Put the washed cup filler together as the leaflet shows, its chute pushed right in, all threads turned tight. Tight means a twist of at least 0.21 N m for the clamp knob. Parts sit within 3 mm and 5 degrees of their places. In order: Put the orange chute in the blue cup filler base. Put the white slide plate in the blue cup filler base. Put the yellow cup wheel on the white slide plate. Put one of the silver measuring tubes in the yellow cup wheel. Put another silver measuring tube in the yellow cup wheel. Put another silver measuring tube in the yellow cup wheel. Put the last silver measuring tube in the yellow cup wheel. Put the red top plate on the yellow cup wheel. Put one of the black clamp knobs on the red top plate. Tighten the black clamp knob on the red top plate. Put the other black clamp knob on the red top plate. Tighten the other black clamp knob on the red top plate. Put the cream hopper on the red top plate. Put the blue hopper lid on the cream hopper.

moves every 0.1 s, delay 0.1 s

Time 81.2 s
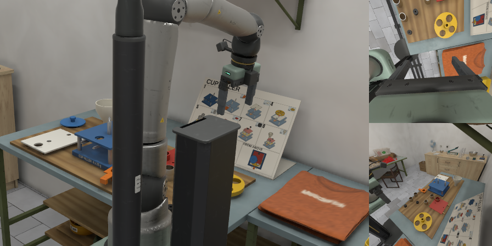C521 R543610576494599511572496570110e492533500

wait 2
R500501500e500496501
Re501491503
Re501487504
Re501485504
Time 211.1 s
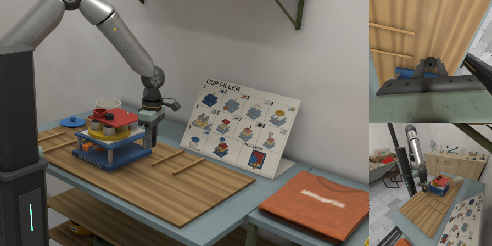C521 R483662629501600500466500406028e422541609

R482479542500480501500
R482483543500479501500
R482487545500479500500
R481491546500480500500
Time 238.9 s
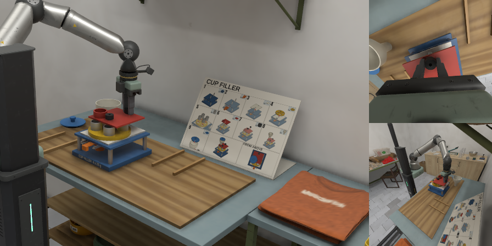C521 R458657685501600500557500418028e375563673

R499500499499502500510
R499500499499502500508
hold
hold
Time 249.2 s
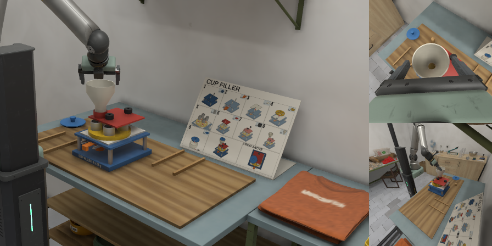C521 R434623673494576565600500510110e371521623

R493489508500501500460
R487496521500502500460
R481500532500503500460
R476503539500503500480
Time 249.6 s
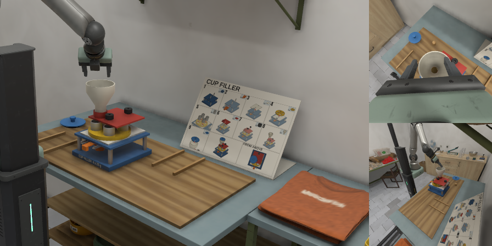C521 R430619679495576565600500507070e367519615

R473505543500503500500
R473508544500504500500
R473511543500504500500
R475517541500504500500
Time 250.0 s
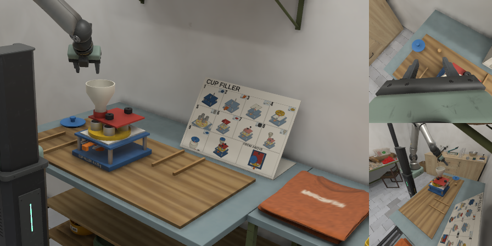C521 R418622698499576565600500502050e362519619

R476523540500504500500
R477529537501504500500e482519540
R479534533501504500500
R482538530500504500500
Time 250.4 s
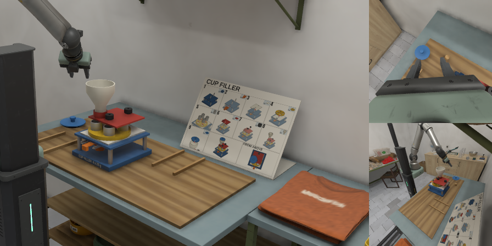C521 R407633715502576565600500496050e355526634

R484541528500504500500
R485542526500503500500
R485544524500503500500
R486545523501504500500
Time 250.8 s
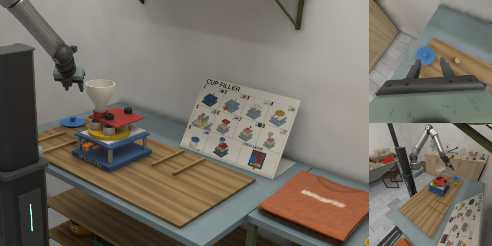C521 R399652728506576564600501490050e347538652

R486544523501504500500
R488542522500503500500
R490538520500502500500
R494530515e489531518
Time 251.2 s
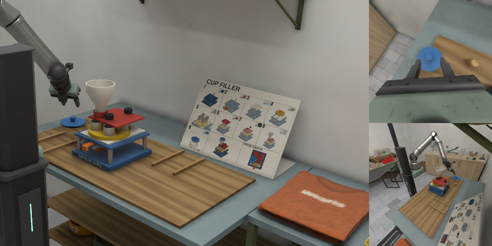C521 R394671738509576564599501485050e340555666

R499520510501501500500
R501509505
R501502501
R500500500
